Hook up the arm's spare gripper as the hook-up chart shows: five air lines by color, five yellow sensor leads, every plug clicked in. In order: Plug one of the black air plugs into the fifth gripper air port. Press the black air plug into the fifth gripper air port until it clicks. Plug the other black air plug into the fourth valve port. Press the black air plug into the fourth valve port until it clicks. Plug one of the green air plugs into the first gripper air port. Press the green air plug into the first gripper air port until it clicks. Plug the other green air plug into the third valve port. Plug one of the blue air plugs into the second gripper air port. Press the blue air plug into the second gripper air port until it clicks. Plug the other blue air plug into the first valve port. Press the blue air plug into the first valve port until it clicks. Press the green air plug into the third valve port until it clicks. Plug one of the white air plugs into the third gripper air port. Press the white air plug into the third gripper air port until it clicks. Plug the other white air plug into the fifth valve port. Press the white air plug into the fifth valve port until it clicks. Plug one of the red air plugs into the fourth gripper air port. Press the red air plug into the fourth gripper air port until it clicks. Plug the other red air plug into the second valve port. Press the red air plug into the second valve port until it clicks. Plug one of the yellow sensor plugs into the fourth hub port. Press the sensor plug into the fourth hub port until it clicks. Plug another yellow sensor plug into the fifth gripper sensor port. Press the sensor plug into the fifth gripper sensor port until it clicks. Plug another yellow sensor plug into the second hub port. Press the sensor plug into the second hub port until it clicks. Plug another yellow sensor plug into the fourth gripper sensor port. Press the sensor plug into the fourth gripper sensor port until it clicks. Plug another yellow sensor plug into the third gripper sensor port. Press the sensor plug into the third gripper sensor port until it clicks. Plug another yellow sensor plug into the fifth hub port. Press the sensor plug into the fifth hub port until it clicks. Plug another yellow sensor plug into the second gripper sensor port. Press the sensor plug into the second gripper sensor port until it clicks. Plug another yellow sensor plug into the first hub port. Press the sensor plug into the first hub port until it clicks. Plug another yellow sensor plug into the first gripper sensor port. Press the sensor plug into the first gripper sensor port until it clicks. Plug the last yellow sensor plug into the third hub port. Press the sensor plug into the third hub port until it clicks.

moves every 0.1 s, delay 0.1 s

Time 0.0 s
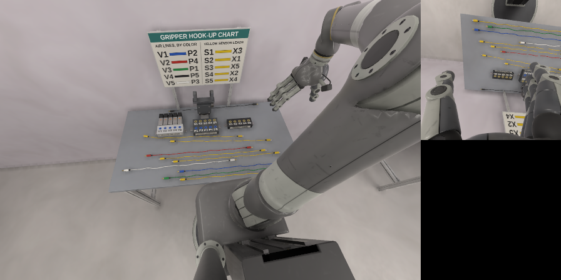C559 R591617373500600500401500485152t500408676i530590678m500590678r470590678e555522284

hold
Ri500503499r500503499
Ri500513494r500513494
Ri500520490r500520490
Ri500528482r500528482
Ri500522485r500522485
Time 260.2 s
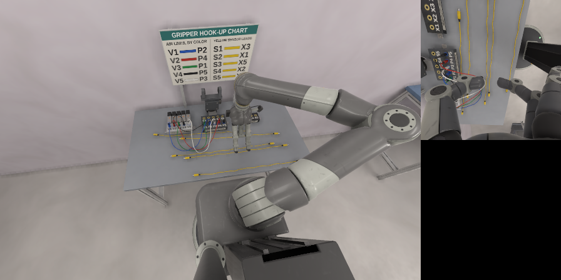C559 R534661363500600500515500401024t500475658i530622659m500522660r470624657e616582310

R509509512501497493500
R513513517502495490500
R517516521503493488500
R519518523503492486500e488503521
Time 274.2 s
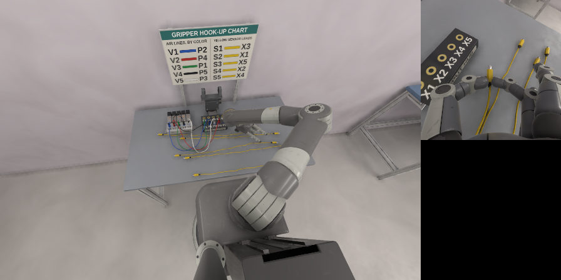C559 R574713405563573527552486416005t500483659i530597675m500511661r470603674e601611340

R538463507500501501500i500497501r500504497e522477473
R538464507500501502500t500510494m500484490r500504497e520479472
R539462507i500501499r500505497e518480472
R538462506500501501500i500502499e515480473
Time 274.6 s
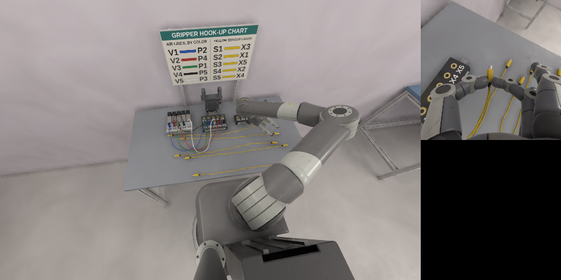C559 R590697408561575525551487415005t500483659i530592677m500511661r470602674e611602328

R536461506500501502500t500512492m500482488e513482474
R534460506500501502500t500512493m500482489e511482475
R533459505t500510494m500484491e508483478
R532458505500501501500m500486491e506484480
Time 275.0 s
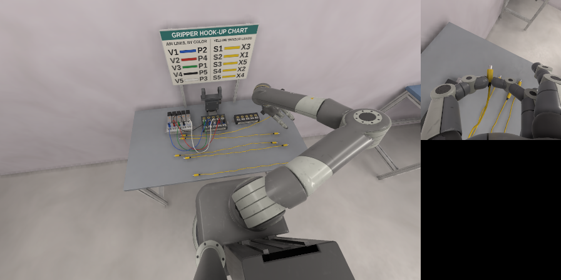C559 R606680411559577524550489414005t500483659i530594677m500511661r470607671e617593317

R531457505500501502500m500484490e505486482
R531456505500501502500m500485491e503485484
R531456505m500484490e502487486
R530456505500501501500m500486491e501488488
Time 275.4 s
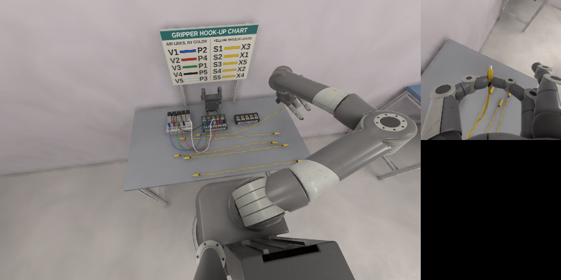C559 R621661413558578523549490414005t500483659i530594677m500511661r470607671e619586308

R531457504500501502500t500511493m500483489e499487491
R531456505500501502500m500484490e498489494
R531456505t500510494m500486491e498491497
R530457504500501501500t500511493m500483489e497491499
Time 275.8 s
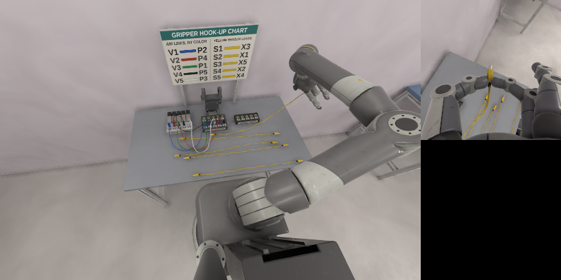C559 R634641416555580523549491413005t500483659i530594677m500511661r470607671e619581304

R530457504500501501500t500513492m500480487e495491502
R529457505500501502500m500481488e493491506
R527461504500501503500t500510493i500499500m500484490r500499500e493493509
R521468504500502503500t500510494m500485491e492494511
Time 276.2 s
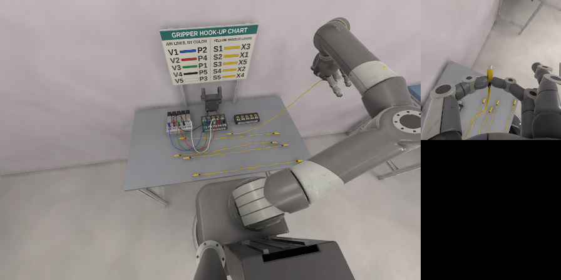C559 R648621418553582521548492413005t500483659i530594677m500511661r470607671e617577305

R511482503500503506500t500511493i500501500m500483489r500501500e493497513
R499496503499504509500i500500501m500484490r500496502e493501514
R487513501499506512500t500510494i500500501m500486491r500494503
R478524500499507515500i500499500r500495503
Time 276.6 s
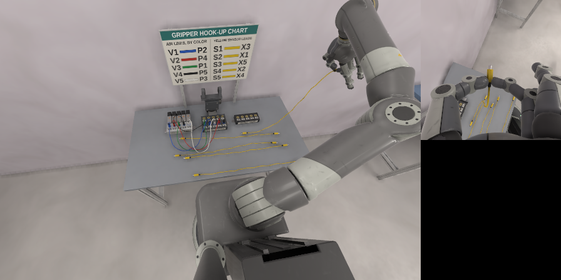C559 R653613419545587518545496411005t500483659i530594677m500511661r470606671e613576311

R475529499498507516500i500500499m500484491r500496502
R474531500498507517500t500512492i500501499m500482488r500496502
R472532500498508518500t500514491m500479486r500498501e502515510
R473532499497508518500t500516490m500477484r500498501
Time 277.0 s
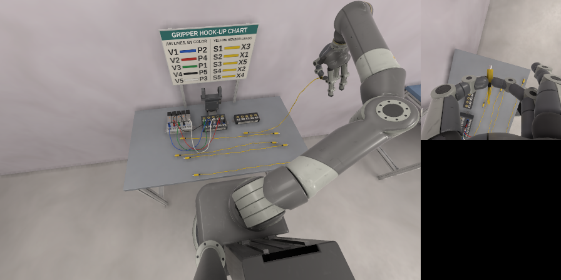C559 R643623419528595513536502407005t500483659i530593677m500511661r470601674e613579314

R473532500498507517500t500517489m500474482r500498501
R472533501498507517500t500519488m500472480
R470534503498507518500t500519487
R469536507498507518500e503526510
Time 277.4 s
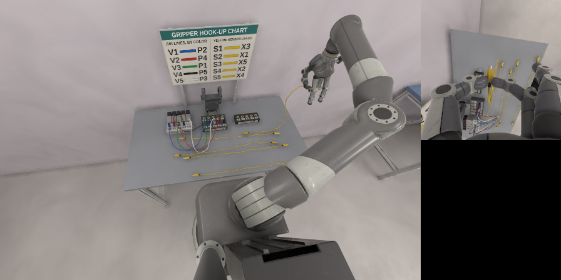C559 R629640419500600508521508403004t500483659i530594676m500511661r470598676e614586317

R469538509498507517500r500499500e503531512
R468538511498507517500
R467538511498507517500
R467539512499507517500r500498500
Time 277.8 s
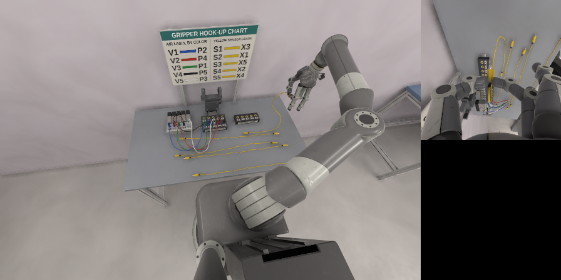C559 R614657422474596506508508401004t500483659i530594676m500511661r470596676e615599321

R467539512499507517500e499541507
R467539511499507517500
R467539511499507516500e495549507
R468538511499507516500e492551507
